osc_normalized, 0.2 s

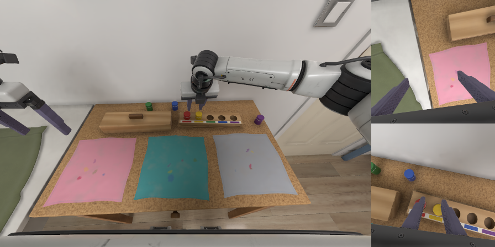R 587 -42 886, 38 5 -92, 10 -100 -1, 42. L 404 458 954, 0 0 -100, 0 -100 0, 128. Base. Head 0 50. Camera 147 0 1295, 64 0 -77, 0 -100 0

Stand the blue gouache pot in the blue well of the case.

[0.150, 0.202, 0.015, 0.001, -0.030, 0.095, 0.22, 0.000, 0.000, 0.000, 0.000, 0.000, 0.000, -1.00, 0.000, 0.000, 0.000, 0.000, 0.000]
